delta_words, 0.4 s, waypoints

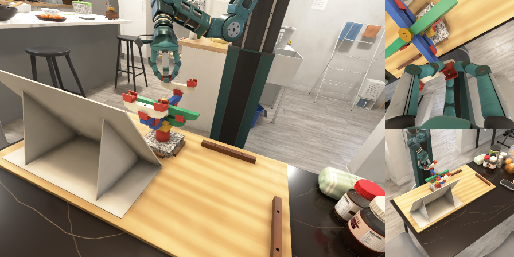R -70 222 673, 9 99 -4, -13 5 99, 25, tips 0 -22 151, 16 9 150, -19 11 151. Base. Camera 444, 6 54 84, 99 -12 0

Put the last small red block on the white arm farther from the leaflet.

R right 1 down 3 tipaway 0 close 15t500512495i493494496m513489493
